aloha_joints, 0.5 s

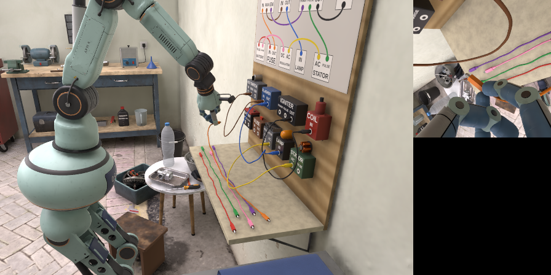R joints 7 12 117 -136 -38 -74, 467 51 182, 27 39 -88, -77 -46 -44, 14, tips 0 28 101, 8 5 144, -7 5 144. Torso joints 280. Base. Camera 329 -1035 547, 9 92 -37, 100 -9 1
[0.114, 0.204, 2.042, -2.371, -0.663, -1.285, 0.10, 0.000, 0.028, 0.101, 0.008, 0.005, 0.144, -0.007, 0.005, 0.144, 0.280, 0.000, 0.000, 0.000]

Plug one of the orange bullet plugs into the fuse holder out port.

[0.090, 0.364, 1.870, -2.351, -0.541, -0.938, 0.07, 0.000, 0.028, 0.101, -0.004, 0.003, 0.139, 0.006, 0.002, 0.137, 0.280, 0.000, 0.000, 0.000]
